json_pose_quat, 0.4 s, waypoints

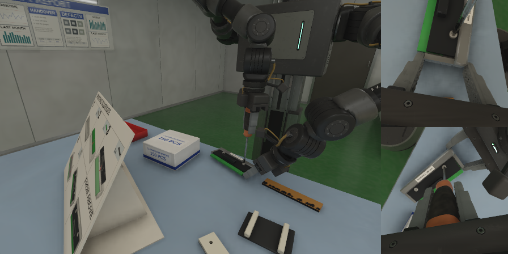R 448 31 160, 0 0 -100, 69 72 0, 29. L 467 72 18, -19 -59 -79, -95 31 -1, 58. Base. Camera 1035 232 392, -75 -56 -36, -60 80 0
{"right": {"position": [0.448, 0.031, 0.160], "rotation": [0.000, -0.374, -0.927, 0.000], "gripper": 0.029}, "left": {"position": [0.467, 0.072, 0.018], "rotation": [0.262, 0.553, -0.767, 0.193], "gripper": 0.058}, "base": [0.000, 0.000, 0.000]}

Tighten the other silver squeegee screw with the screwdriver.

{"right": {"position": [0.451, 0.032, 0.151], "rotation": [-0.001, -0.640, -0.768, 0.000], "gripper": 0.000}, "left": {"position": [0.467, 0.072, 0.017], "rotation": [0.262, 0.553, -0.767, 0.191], "gripper": 0.048}}
